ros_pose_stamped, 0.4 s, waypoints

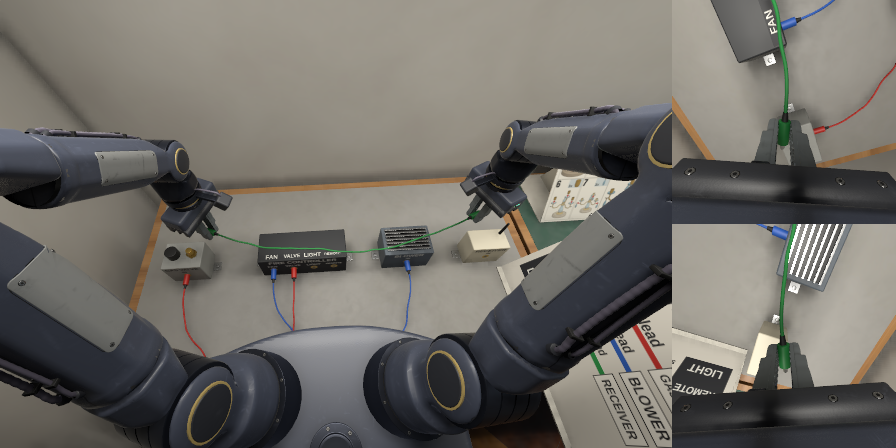R 402 -360 998, 0 0 -100, 91 41 0, 13. L 398 260 998, 0 0 -100, -91 41 0, 13. Base. Head -4 58. Camera 41 -5 1573, 53 -4 -85, -7 -100 0
right_pose: {position: {x: 0.4019, y: -0.3604, z: 0.9981}, orientation: {x: 0.544, y: 0.839, z: 0.000, w: 0.002}}
right_gripper: {position: 0.0126}
left_pose: {position: {x: 0.3982, y: 0.2596, z: 0.9982}, orientation: {x: 0.543, y: -0.840, z: -0.002, w: 0.001}}
left_gripper: {position: 0.0126}
base: {forward: 0.0000, left: 0.0000, turn_left: 0.000}
head: {pan: -0.068, tilt: 1.014}

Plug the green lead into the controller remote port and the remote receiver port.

right_pose: {position: {x: 0.3292, y: -0.4166, z: 0.9836}, orientation: {x: 0.355, y: 0.935, z: -0.002, w: -0.001}}
right_gripper: {position: 0.0000}
left_pose: {position: {x: 0.3296, y: 0.1632, z: 0.9837}, orientation: {x: 0.353, y: -0.936, z: -0.001, w: 0.000}}
left_gripper: {position: 0.0000}
base: {forward: -0.0002, left: 0.0000, turn_left: 0.000}
head: {pan: -0.066, tilt: 1.012}
